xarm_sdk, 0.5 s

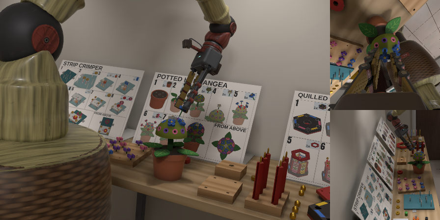R 547 71 216, -53 -4 -85, -35 -90 26, 23. Base. Camera -255 -707 412, 67 72 -19, 74 -67 8
arm.set_servo_cartesian([547.0, 70.8, 216.4, 162.8, 27.4, -29.2])
arm.set_gripper_position(146)
base.move(0.0, 0.0, 0.0)

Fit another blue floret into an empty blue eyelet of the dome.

arm.set_servo_cartesian([546.4, 70.9, 214.7, 162.5, 27.4, -28.7])
arm.set_gripper_position(135)
base.move(0.0, 0.1, 0.0)
